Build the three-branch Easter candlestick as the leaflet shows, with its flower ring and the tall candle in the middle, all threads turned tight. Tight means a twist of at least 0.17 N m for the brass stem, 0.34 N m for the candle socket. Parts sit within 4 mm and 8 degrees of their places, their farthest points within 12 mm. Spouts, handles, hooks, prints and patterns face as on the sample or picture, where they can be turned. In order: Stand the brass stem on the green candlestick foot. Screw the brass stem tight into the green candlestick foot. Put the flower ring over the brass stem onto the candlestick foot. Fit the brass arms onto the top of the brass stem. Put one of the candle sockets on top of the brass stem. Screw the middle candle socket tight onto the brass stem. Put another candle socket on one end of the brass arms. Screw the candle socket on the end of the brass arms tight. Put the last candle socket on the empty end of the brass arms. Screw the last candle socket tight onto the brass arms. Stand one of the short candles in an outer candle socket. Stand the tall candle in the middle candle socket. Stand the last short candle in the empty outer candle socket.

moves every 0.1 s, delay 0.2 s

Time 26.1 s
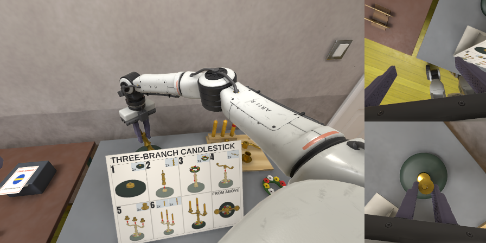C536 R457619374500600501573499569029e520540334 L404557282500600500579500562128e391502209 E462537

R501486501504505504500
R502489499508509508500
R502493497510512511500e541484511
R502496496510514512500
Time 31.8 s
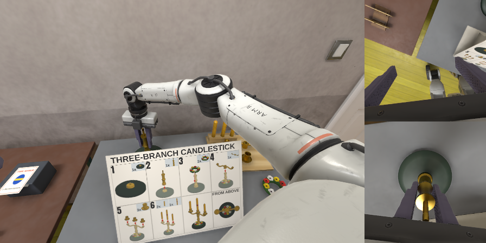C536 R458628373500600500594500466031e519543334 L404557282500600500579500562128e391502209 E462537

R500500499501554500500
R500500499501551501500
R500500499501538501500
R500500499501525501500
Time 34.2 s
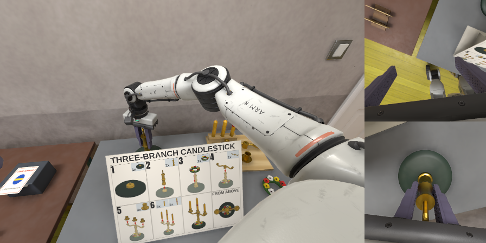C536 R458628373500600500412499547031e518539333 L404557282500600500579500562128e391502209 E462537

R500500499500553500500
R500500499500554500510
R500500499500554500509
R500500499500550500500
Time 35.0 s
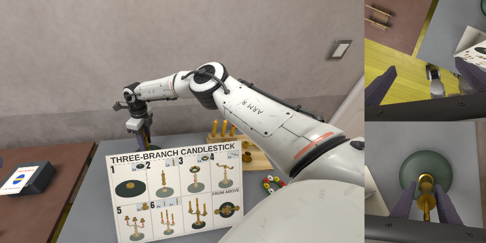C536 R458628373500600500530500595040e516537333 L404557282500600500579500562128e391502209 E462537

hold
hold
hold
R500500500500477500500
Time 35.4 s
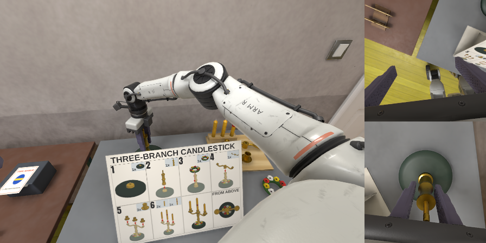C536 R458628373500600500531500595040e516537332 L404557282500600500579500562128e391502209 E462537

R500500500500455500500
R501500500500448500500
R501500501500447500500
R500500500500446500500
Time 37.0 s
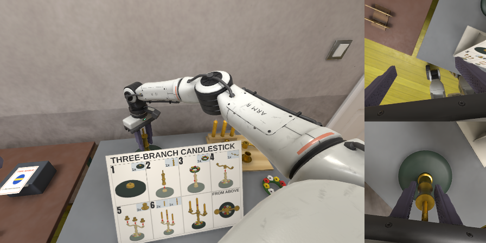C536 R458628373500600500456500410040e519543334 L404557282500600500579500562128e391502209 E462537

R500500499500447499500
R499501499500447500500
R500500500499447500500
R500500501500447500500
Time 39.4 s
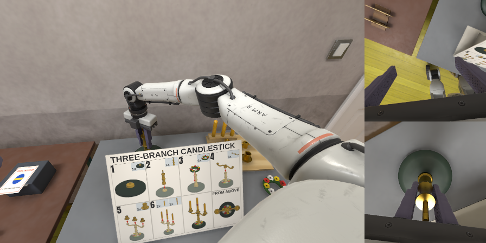C536 R458628373500600500579500438030e519544334 L404557282500600500579500562128e391502209 E462537

R501500500500554500500
R501500500500554500500
R501500499501554500500
R501500499501554500500
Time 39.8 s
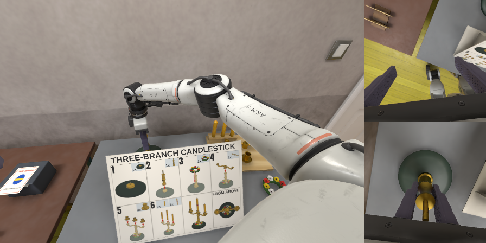C536 R458629373500600500508500400030e519544334 L404557282500600500579500562128e391502209 E462537

R501500499501553500500
R501500499501553500500e500494500 Le500500499
R501500499501554500500
R501500499500554499500
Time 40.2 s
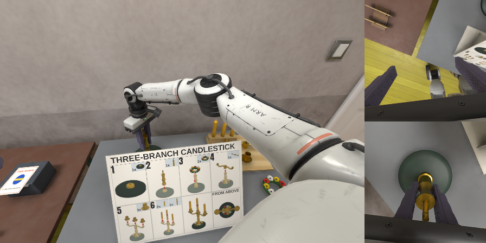C536 R457629374500600500433500426030e519543334 L404557282500600500579500562128e391502209 E462537

R501500498500554499500
R501500498500554499500
R500500498500554499500
R500500498500554500500
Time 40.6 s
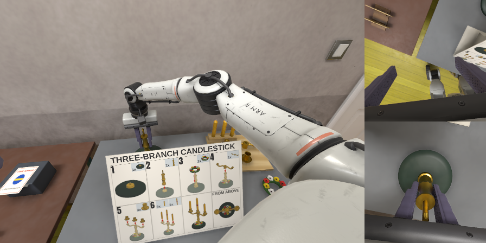C536 R458629374500600500400500500030e519542334 L404557282500600500579500562128e391502209 E462537

R500500498500553500500
R500500498500553500500
R499500498500554500500
R499500498500554500500e496495497
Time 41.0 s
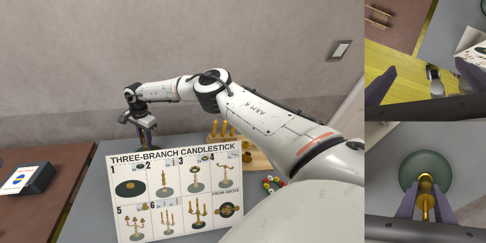C536 R458629374500600501432500573030e518541334 L404557282500600500579500562128e391502209 E462537

R499500499500554500510
R499500499500554500500
R499500499500550501500
R499500499500531500500
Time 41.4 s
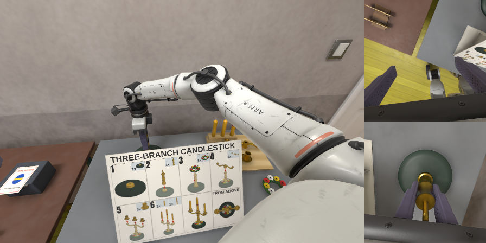C536 R458628373500600500508500600030e517539333 L404557282500600500579500562128e391502209 E462537

hold
R500500500500501500500
hold
hold
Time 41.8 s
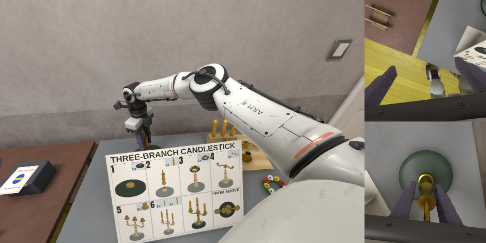C536 R458628373500600500534500594040e517538333 L404557282500600500579500562128e391502209 E462537

hold
R500500500500477500500
R500500500500455500500
R500500500500448500500
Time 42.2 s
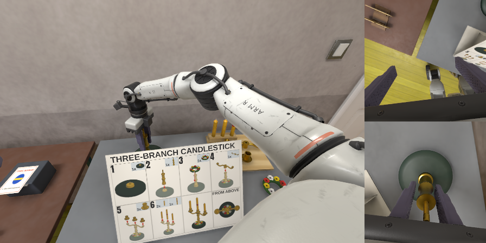C536 R458628373500600500521500598040e517538333 L404557282500600500579500562128e391502209 E462537

R500500500500447500500
R500501500500446500500
R500501500500447500500
R501500501500447500500
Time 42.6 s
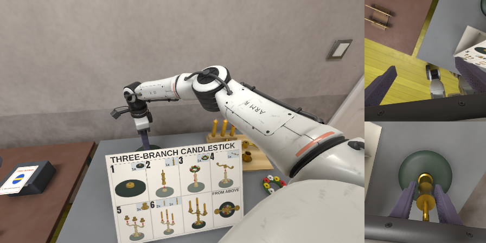C536 R457628373500600500443500582040e518540333 L404557282500600500579500562128e391502209 E462537

R500499500500447500500
R500500500500447500500
R500501500500446499500
R500500500500447499500e498500499
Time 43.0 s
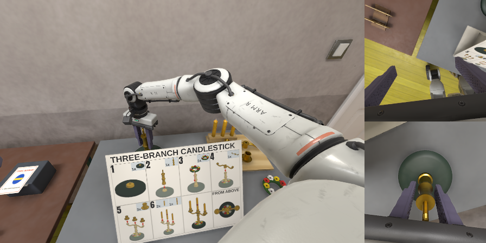C536 R458628373500600500401500516040e519541334 L404557282500600500579500562128e391502209 E462537

R499500500500447500500
R500500501500447501500
R501500500500447500500
R500500500500446500500
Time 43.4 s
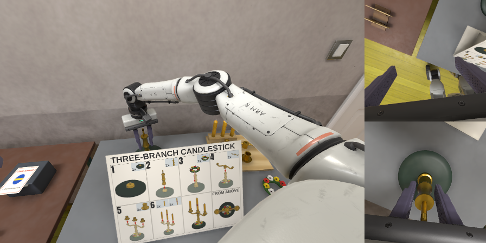C536 R458629373500600500421500439040e519542334 L404557282500600500579500562128e391502209 E462537

R499500499500446500500
R500500500500447500500
R500500500500447499500
R500500500500447499500
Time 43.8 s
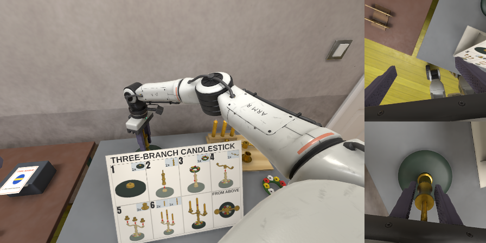C536 R458628373500600501491500400040e520543334 L404557282500600500579500562128e391502209 E462537

R500500500499447500500
R500500500499447500500
R500500500500447500500
R500500500500447500500e499498500
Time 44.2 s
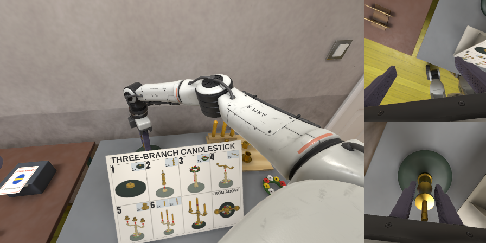C536 R458628373500600500566500425040e520545334 L404557282500600500579500562128e391502209 E462537

R500500500500446500500
R500500500500446500500
R500501500500447499500
R500500500500447499500
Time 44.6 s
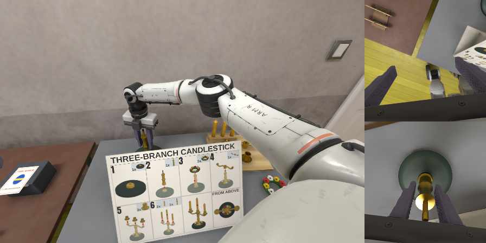C536 R458629373500600500600500497040e520545334 L404557282500600500579500562128e391502209 E462537

R500500500500450500460
R500500500500467500500
R500500500500485500500
R500500500500496500500
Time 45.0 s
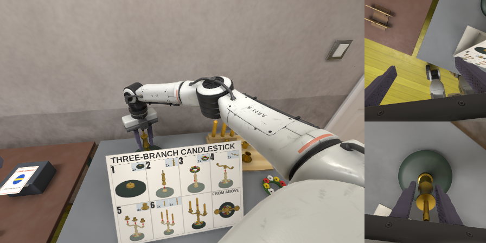C536 R458629373500600500580500560040e520545334 L404557282500600500579500562128e391502209 E462537

R500500500500502500500
hold
hold
hold
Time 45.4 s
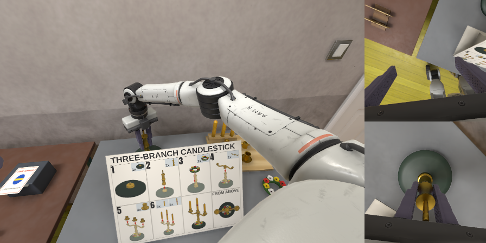C536 R458629373500600501578500562031e520545334 L404557282500600500579500562128e391502209 E462537

hold
R500500499500522500500
R500500499500543500500
R500500500500550500500
R500500500500550500500
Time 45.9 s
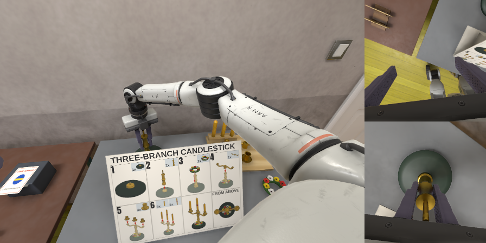C536 R458629373500600500594500534031e520545334 L404557282500600500579500562128e391502209 E462537

R500500500500550500500
R500500500500550500500
R500500500500550501500e500495501
R500500500501550500500
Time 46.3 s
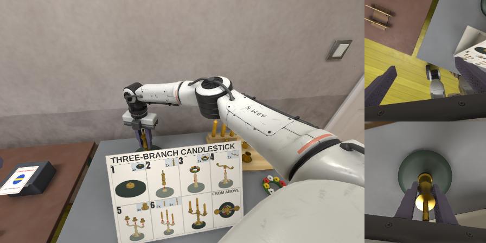C536 R458629373500600500591500459031e519545334 L404557282500600500579500562128e391502209 E462537

R500500500501550500500
R500500500501551501500
R500500499501551501500
R500500499501550500500
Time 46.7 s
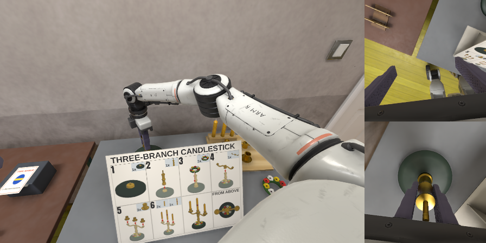C536 R458629373500600500537500407031e519544334 L404557282500600500579500562128e391502209 E462537

R500500499501550500500
R500500499501550500500
R501500499501550500500
R501500499501550500500
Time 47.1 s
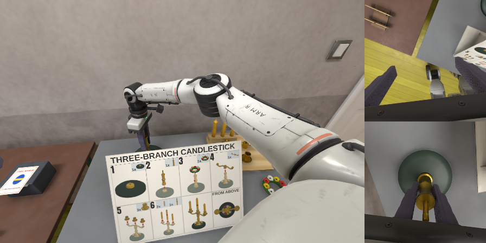C536 R458629373500600499462499408031e519543334 L404557282500600500579500562128e391502209 E462537

R500500499501550499500
R500500499500550499500
R500500499500550499500
R500500499500550499500e498494498
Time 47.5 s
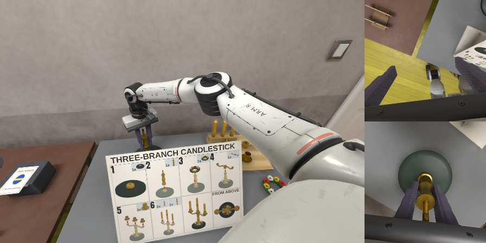C536 R457629374499600500408499460031e519543334 L404557282500600500579500562128e391502209 E462537

R500500499500550499500
R500500499500550499500
R500500499500550499500
R500500499500550500500
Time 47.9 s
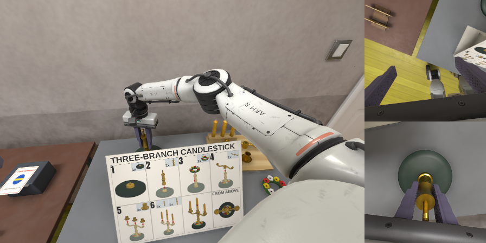C536 R458629374499600500406499535031e518541334 L404557282500600500579500562128e391502209 E462537

R500501499500550500500
R500501499500549500500
R500502499500548500500
R499502499500548500500
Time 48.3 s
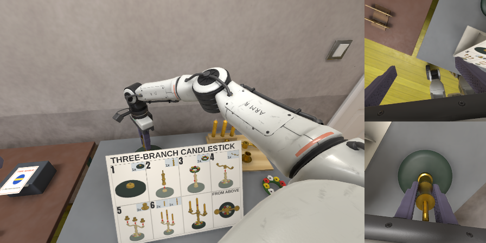C536 R458629374500600501456499590031e518540333 L404557282500600500579500562128e391502209 E462537

R499502499500548500500
R499502499500545500500
R500502499500528500500
hold
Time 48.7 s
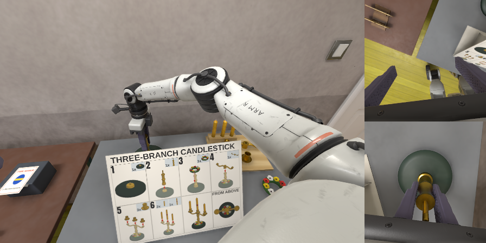C536 R458629373500600500526500597031e517540333 L404557282500600500579500562128e391502209 E462537

R500502499500501500500
hold
hold
R499501499
R499500499500499500510
R499500499500499500509
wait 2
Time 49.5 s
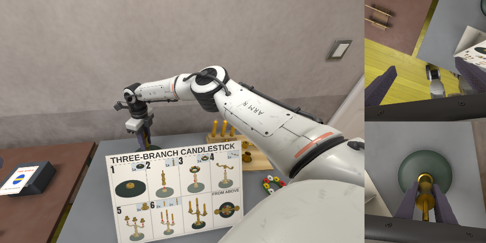C536 R458629373500600500534500594031e517539333 L404557282500600500579500562128e391502209 E462537

R500500500
R501500501500500500500
R501500501500497500500
R500500500500478500500
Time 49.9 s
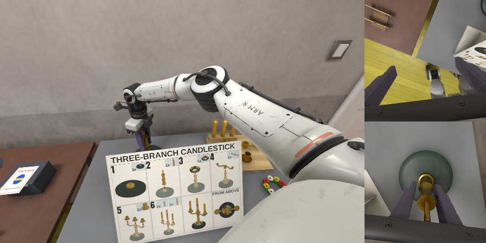C536 R458629373500600500534500594040e517539333 L404557282500600500579500562128e391502209 E462537

R500500500500458500500
R500500500500449500500
R500500500500448500500
R500500501500448500500e499501499
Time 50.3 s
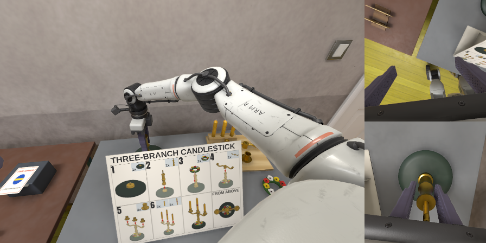C536 R458629373500600500481500598040e518540333 L404557282500600500579500562128e391502209 E462537

R500500500500448500500
R500500500500448500500
R500501500500448500500
R500501500500448500500
